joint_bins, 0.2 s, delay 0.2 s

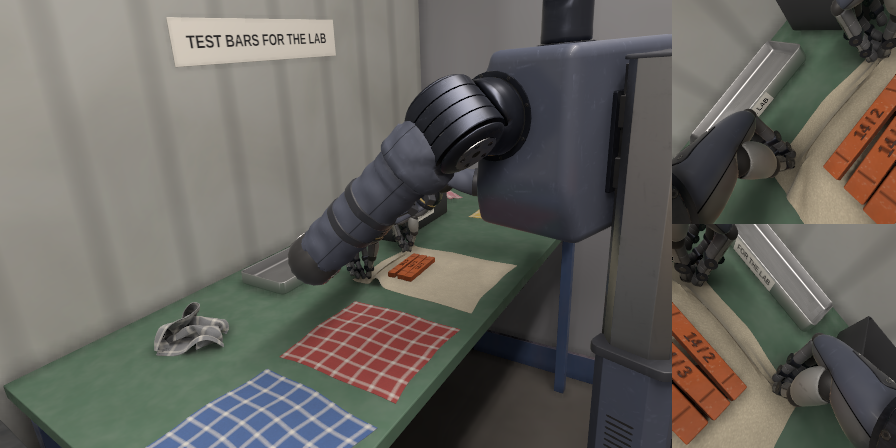R joints 34 29 -41 84 45 -57 -5, 593 -149 16, 0 0 -100, 81 59 0, 0, tips 15 40 125, 22 51 126, 4 49 126, -13 52 122, -28 50 110. L joints 44 23 -71 96 14 -75 67, 536 40 16, 0 0 -100, -100 4 0, 0, tips 15 -41 126, 22 -51 126, 4 -48 126, -13 -49 122, -28 -49 110. Torso joints 759. Base. Camera -385 728 530, 79 -52 -31, -57 -82 -9

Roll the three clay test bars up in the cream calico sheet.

128 128 128 128 128 128 128 0 130 150 118 127 115 122 129 121 125 128 128 128 128 128 128 128 128 128 128 128 128 128 0 129 120 121 128 133 125 128 131 127 128 128 128 128 128 128 128 128 128 128
